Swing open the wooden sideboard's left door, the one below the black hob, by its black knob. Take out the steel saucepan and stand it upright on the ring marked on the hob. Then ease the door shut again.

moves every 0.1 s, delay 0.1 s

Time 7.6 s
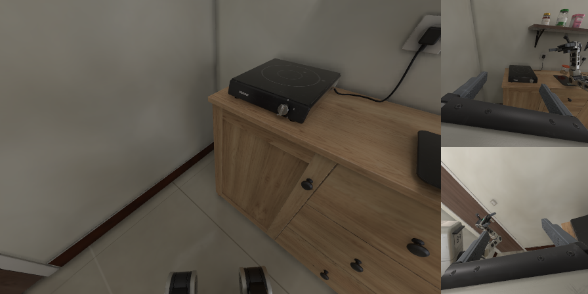C545 R555483325405507530530540587110e610547284 L433492303570507571570515430110e383559260

hold
R496502499500500497500
R489506498500501493496
R482511497501501489500
R475516495501501485493
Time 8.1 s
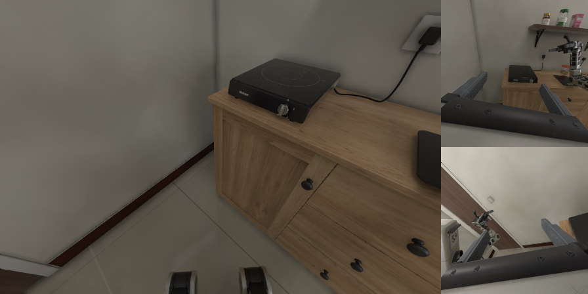C545 R551485324406513530533537587106e610546284 L433492303570507571570515430110e383559261

R468521493501502481500
R462527491502502478495
R459533490503501476500
R458536490504500475494
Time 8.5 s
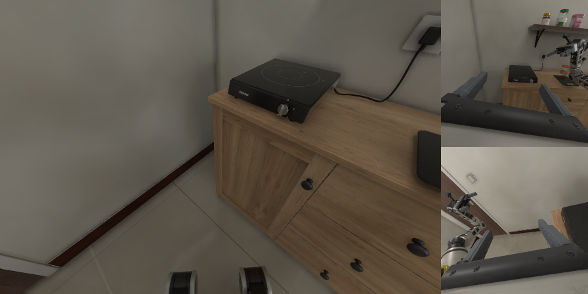C545 R539493322413536533543526586096e610540286 L433492303570507571570515430110e383559261

R459539491506500475500
R461543492508499476494
R464547494509498477500
R467550496509497477495
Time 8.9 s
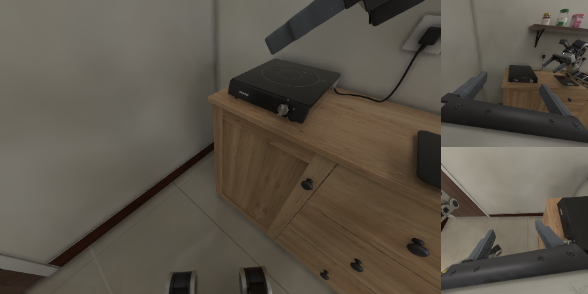C545 R518514317435565538548496588084e603533294 L433492303570507572570515430110e383559260

R472553497509496477500
R477555498510494478494
R482555498510491479500
R488555498509490479494
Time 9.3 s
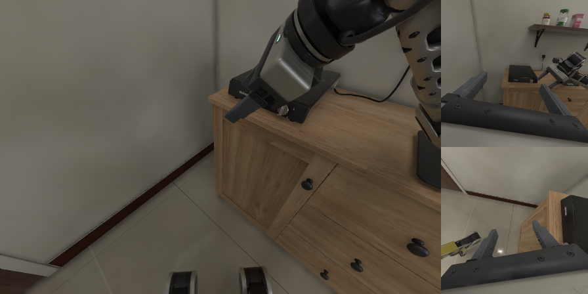C545 R507537316457578545535468588073e592533301 L433492303570507572570515430110e383559260

R495554498507489479500
R503552499506487479495
R510549499505486479500
R516547499504487479500
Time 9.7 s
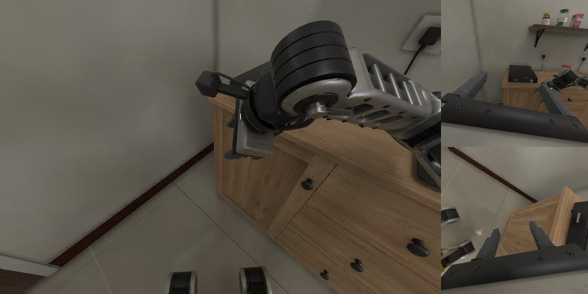C545 R506561316474584548505452587062e586538304 L433492303570507572570515430110e383559260

R521545499502487479500
R526543499499486479500
R530539499497486479500
R534536499495486480497
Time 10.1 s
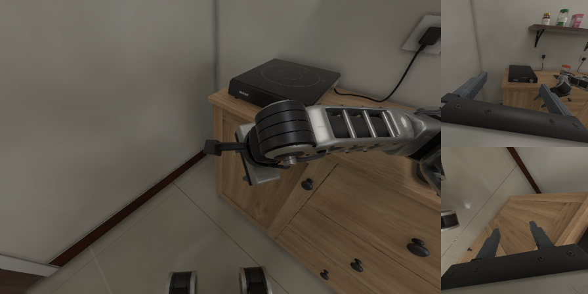C545 R516581316492589546472454584062e590542301 L433492303570507571570515430110e383559260

R537532498493486480500
R540529498492487480500
R542525497490487481500
R544522496488488481500
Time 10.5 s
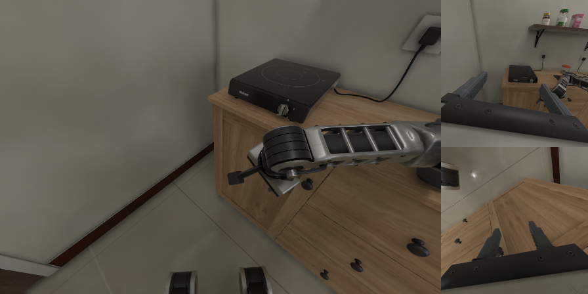C545 R532595315511592537443476579059e597543296 L433492303570507571570515430110e383559260

R543518495487490481500
R541514495487491482500
R535509495488492484500
R528506495490494487500
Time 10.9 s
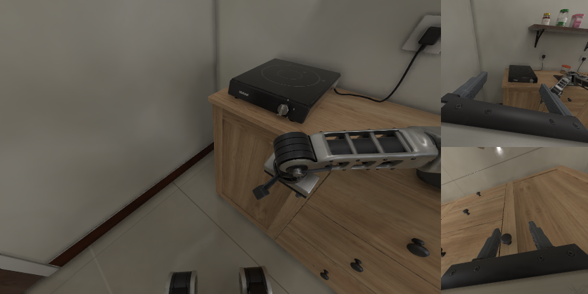C545 R549601313530592524430504571059e604542292 L433492303570507571570515430110e383559260

R521504496493496490500
R514502497495498492500e499496502
R508500499497499495500e498494503
hold
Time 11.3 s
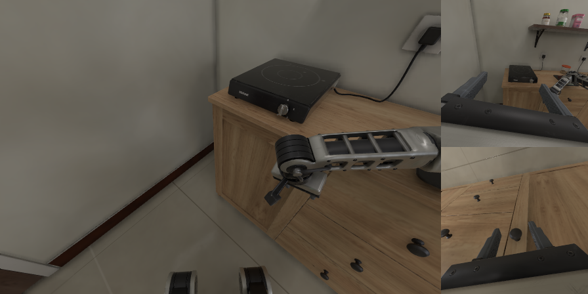C545 R559603311544588515428525564059e605540291 L433492303570507571570515430110e383559260

hold
hold
R506506504500500500497
R513511509500500500495
R517514512
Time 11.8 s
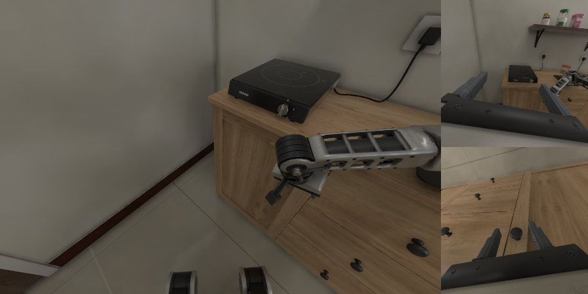C545 R560604312545588515428526564056e605540291 L433492303570507571570515430110e383559261

R518514513
R515512511
R511509508
R506505505
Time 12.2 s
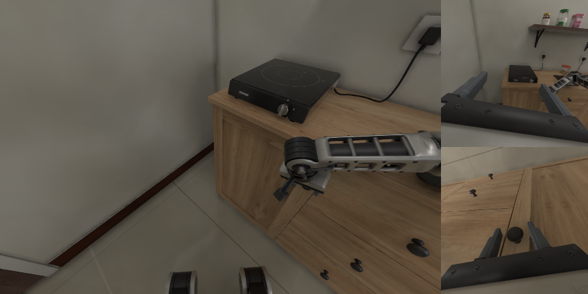C545 R568610317545588514428526564054e608540287 L433492303570507571570515430110e383559260

R502501501500501500497
hold
R499500500500500500460
R499500500500499500460
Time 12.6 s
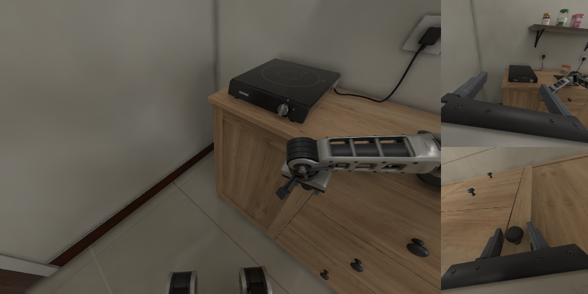C545 R569611318545588514428526565051e609541287 L433492303570507571570515430110e383559260

R499500500500500500490
R499500500500500500490
R500500501500500500490
hold
hold
R499500500
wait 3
R494500496500502500500
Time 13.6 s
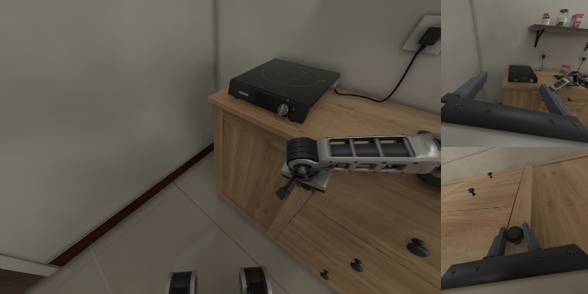C545 R569611318545588514428526565034e609541287 L433492303570507571570515430110e383559261

R489500490500504500500
R482500484500506500500
R474500478500508500500
R467500474500510500500
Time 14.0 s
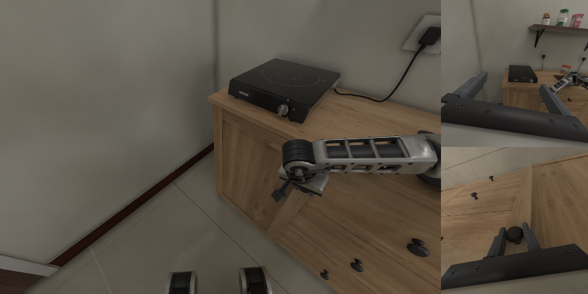C545 R565611315546588512432526568034e607542289 L433492303570507571570515430110e383559260

R462500472500512501500e469503524
R458500472499512501500e461494529
R457500474499512501500e455489529
R458500477499512500500e453488526
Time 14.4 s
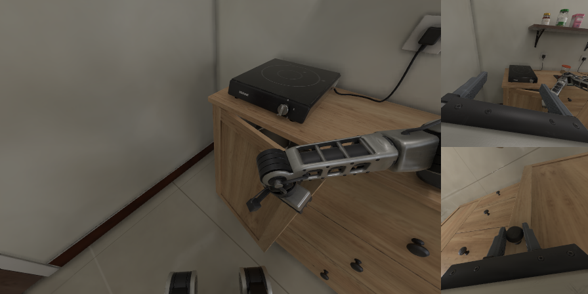C545 R550611303547588504445526580034e594544299 L433492303570507572570515430110e383559261

R460500480499511500500e455489521
R465500485500509500500e461492515
R471500488500508500500e470499509
R478500492499506501500
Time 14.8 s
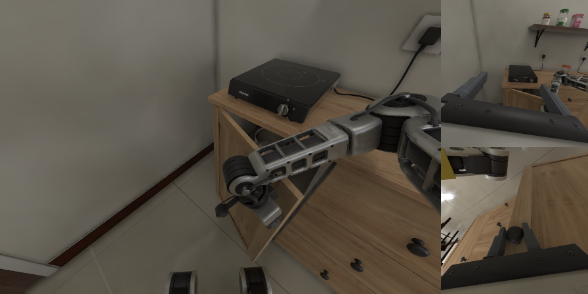C545 R533611294547588496460526588034e575539308 L433492303570507571570515430110e383559260

R485500495499504501500
R492500497
R497500499
hold
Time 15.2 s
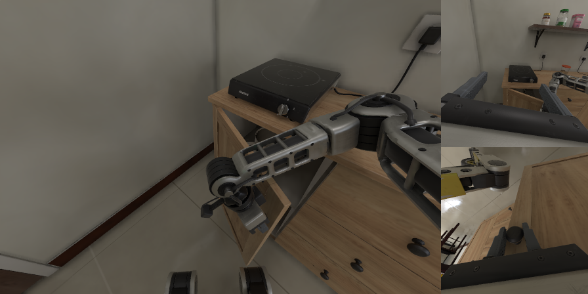C545 R527611291547588493466526590034e568541309 L433492303570507571570515430110e383559260

hold
R499500500
hold
R498500500
R498500500
R498500500500500500500
R498500500
R497500500
R500500500
hold
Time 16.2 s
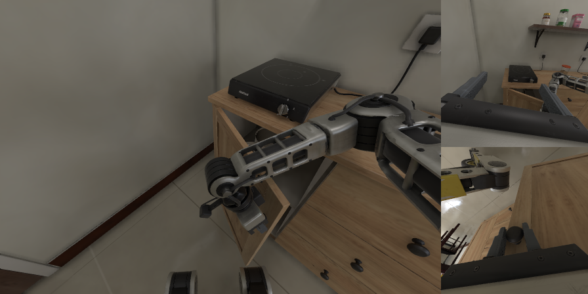C545 R526611291546588493466526590034e568541309 L433492303570507571570515430110e383559260

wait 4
R500500500500500500526
hold
hold
hold
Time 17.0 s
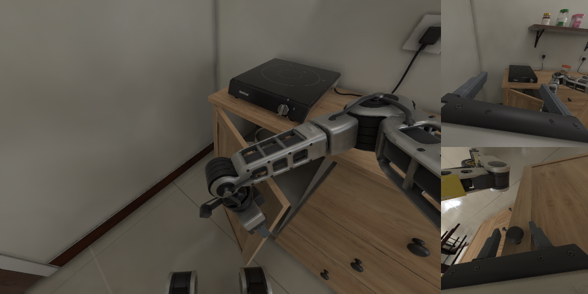C545 R526611291546588493466525590060e568541309 L433492303570507571570515430110e383559260

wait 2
R492494498498501503500
R484488496496503507500
R478480495495505512500
R476473495494506515500
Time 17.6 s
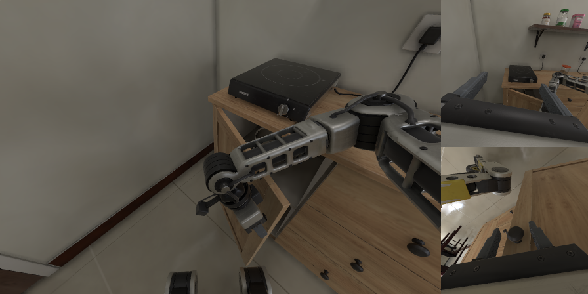C545 R523608290542590489466526590060e568540309 L433492303570507571570515430110e383559260

R477466496492507517500
R481461498491507519500
R489459501492507521500
R495459504492508521500
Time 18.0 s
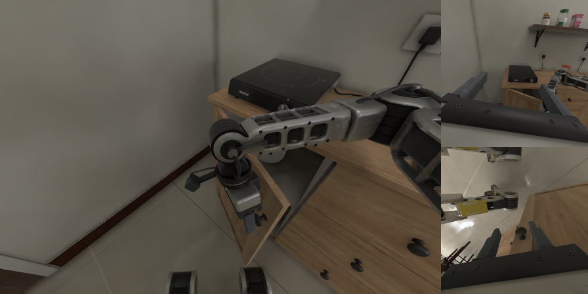C545 R513594288516596476468528591060e576536308 L433492303570507571570515430110e383559260

R503461505493508522500
R510463506494508522500
R519468507495508522500
R525473508497509521500
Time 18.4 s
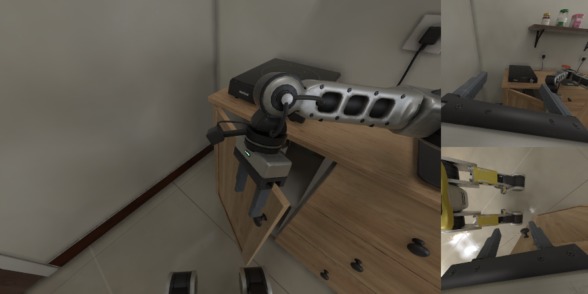C545 R514576291481592467470527592060e595534299 L433492303570507571570515430110e383559261

R531480506498511520500
R535487504499512519500
R538497501500513516500
R537508498501515514500
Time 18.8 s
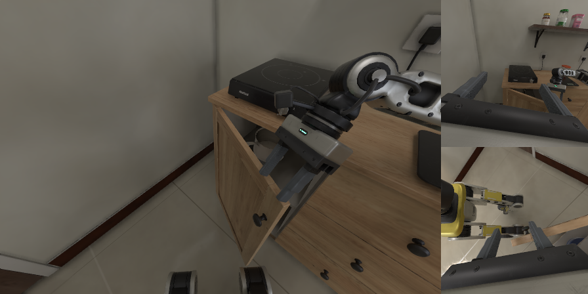C545 R527567293448580470477521595060e618536276 L433492303570507571570515430110e383559260

R532522494501516512500
R526534490500517510500
R515541489500517509500
R504544490500516508500
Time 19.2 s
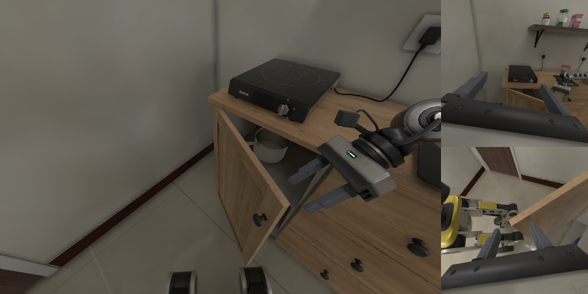C545 R541576291429569486497517598060e629530246 L433492303570507571570515430110e383559260

R498547492500515507500
R497548495500515506500
R500548500499516505500
R504549506497516503500
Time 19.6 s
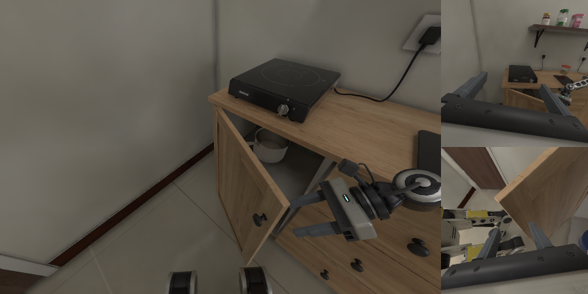C545 R541596287420560504519518597060e630528240 L433492303570507571570515430110e383559261

R509544509496514502500
R512538510496512501500
R513533510496512500500
R511530510496512500500
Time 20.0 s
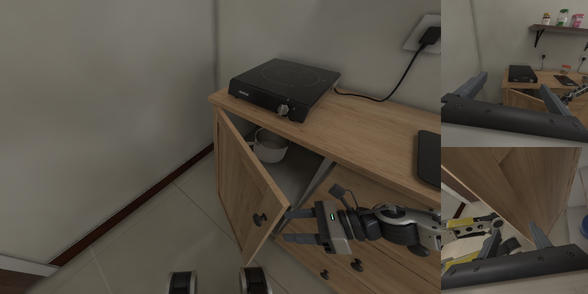C545 R544615291420557518538525589060e629536246 L433492303570507571570515430110e383559260

R508529510496512499500
R506530513496513499500
R502532519496516500500
R497532526495519500500
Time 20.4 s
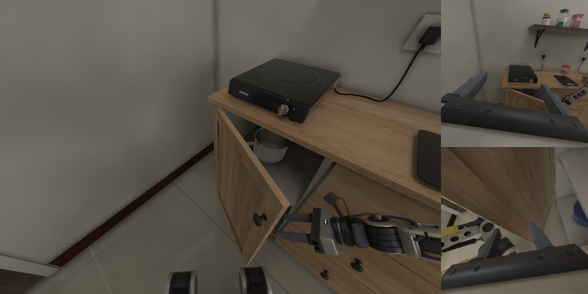C545 R548627295424559528552529580060e627543249 L433492303570507571570515430110e383559260

R491527535495521500500
R488520541496521500500
R488513538497520500500
R489506534497517501500e484532495
